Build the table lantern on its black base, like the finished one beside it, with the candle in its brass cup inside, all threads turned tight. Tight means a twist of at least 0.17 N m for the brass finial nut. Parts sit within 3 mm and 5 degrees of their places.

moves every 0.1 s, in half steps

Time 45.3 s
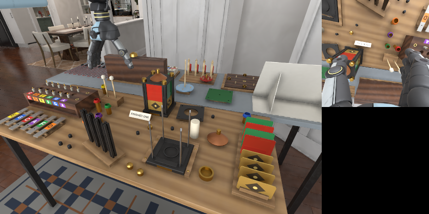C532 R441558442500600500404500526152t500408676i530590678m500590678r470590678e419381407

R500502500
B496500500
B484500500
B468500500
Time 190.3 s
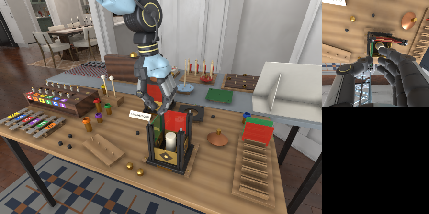C532 R496574378510599497594489468013t500481676i530517678m500517678r470517678e411443322

R593456503500466500500e536506509
R610480505498458500500
R616496504498456500500
R613502502500454500500
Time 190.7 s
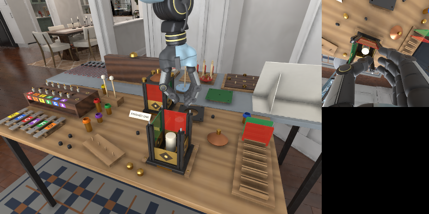C532 R517570379510599499599490496013t500481676i530517678m500517678r470517678e421446326

R607508503502452498500
R608510505502450498500
R610514505502448500500
R612518504502446500500
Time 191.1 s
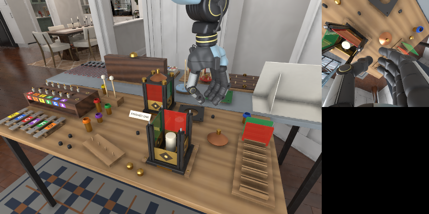C532 R536571380510599502596490526013t500481676i530517678m500517678r470517678e438451329

R614522504502446498500
R618526504502444498500
R620530505502442500500
R626536504502442500500e610562505
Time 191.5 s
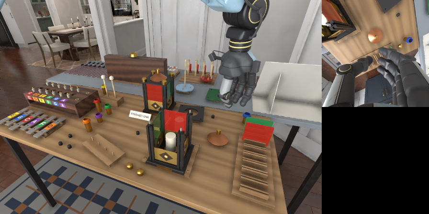C532 R563577380508600506576490564013t500481676i530517678m500517678r470517678e459460331

R630544506502442498500
R626554506502446498500
R614564504502452498500
R591570503502464500500
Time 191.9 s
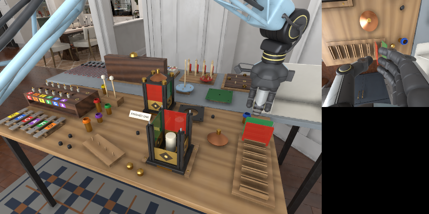C532 R587587381505600508548490587013t500481676i530517678m500517678r470517678e481476331

R551566505502476500500
R521554503502488498500
R502528502
hold
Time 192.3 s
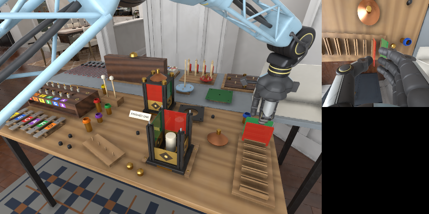C532 R591596382505599509541490590013t500481676i530517678m500517678r470517678e490485331

hold
hold
R500524500
R502544500
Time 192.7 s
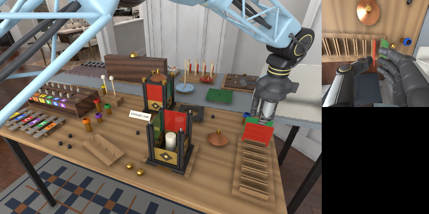C532 R591596382505599510541489590013t500481676i530517678m500517678r470517678e490485331

R502558500
R500548500
R498530500
hold
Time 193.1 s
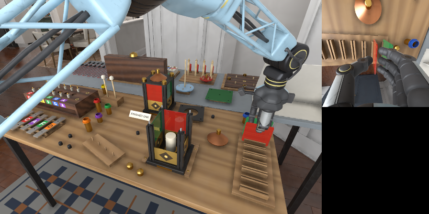C532 R592606382505599509542489590013t500481676i530517678m500517678r470517678e492489333

hold
hold
Rt500504500i500497500m500496499r500497500
Rt500505500i500495500m500494499r500496500
Rt500505500r500496500
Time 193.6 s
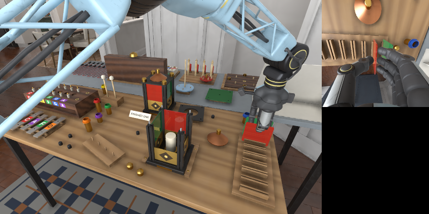C532 R592606382505599510542489590005t500484676i530514678m500513678r470514678e492489333

Rt500505500i500495500m500496500r500496500
Rt500505500i500495500m500496500r500496500
Rt500505500i500495500m500496500r500496500
Rt500500499i500499500m500501500r500496500
Rt500506497i500497498m500498499r500498499
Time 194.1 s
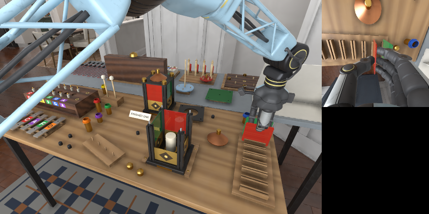C532 R592606382505599510542489590000t500487677i530510679m500510678r470511678e492489333

Rt500517492i500491496m500492497r500493497
Rt500526486i500486494m500486494r500488494
Rt500528484i500485493m500485493r500486493
Ri500485493
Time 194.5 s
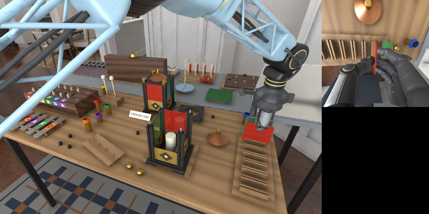C532 R592606382505599510542489590000t500489675i530509678m500509677r470509677e492489333

Rt500527485
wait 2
R498472498
R494440499
R477404493e460442488
R454392488
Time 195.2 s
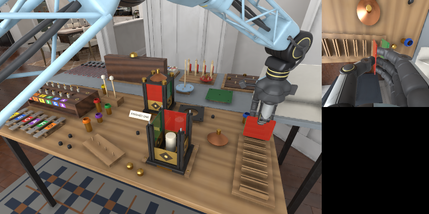C532 R590596381505599510542489590000t500489675i530509678m500509677r470509677e488483331

R427392484
R406398477
R391414475500498502500
R383422474
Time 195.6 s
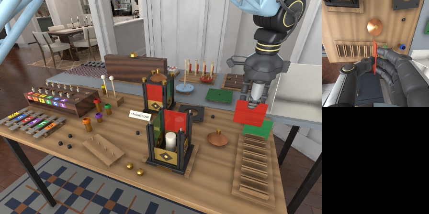C532 R576577378505599510542488590000t500489675i530509678m500509677r470509677e472464324

R379432471498498502500
R374438469498498502500
R370446468
R368452468498498502500
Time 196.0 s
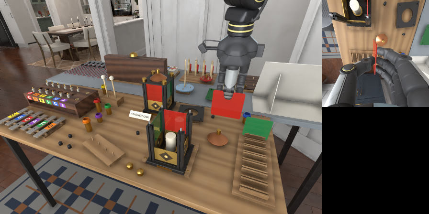C532 R549562371505599511540488591000t500489675i530509678m500509677r470509677e452447313

R366460468
R366466468498496502500
R364474467
R364482467
